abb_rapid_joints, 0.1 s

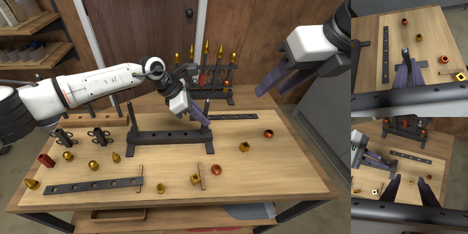R joints 144 59 -124 122 -81 74 53, 459 -254 295, 43 4 -90, 9 -100 0, 50. L joints 81 11 -88 69 -73 55 -41, 526 -127 121, -1 -64 -77, -100 2 0, 12. Torso joints 361. Base. Head -3 46. Camera 150 -4 531, 69 -4 -72, -5 -100 0
T_ROB_R: MoveAbsJ [144.3,59.5,-123.5,122.1,-81.0,73.7,52.6], vmax, fine, tool0;
T_ROB_R: g_MoveTo 50.5;
T_ROB_L: MoveAbsJ [81.2,11.2,-88.2,69.3,-73.1,54.7,-41.3], vmax, fine, tool0;
T_ROB_L: g_MoveTo 11.6;
Set_torso [360.5];
Set_base [0.0,0.0,0.0];
Set_head [-3.0,45.9];

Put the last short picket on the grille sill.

T_ROB_R: MoveAbsJ [137.2,66.1,-123.4,128.1,-90.8,70.2,52.9], vmax, fine, tool0;
T_ROB_L: MoveAbsJ [81.1,11.2,-88.2,69.4,-73.1,54.6,-41.3], vmax, fine, tool0;
T_ROB_L: g_MoveTo 23.6;
Set_base [-0.2,-0.1,0.0];
Set_head [-2.9,45.9];
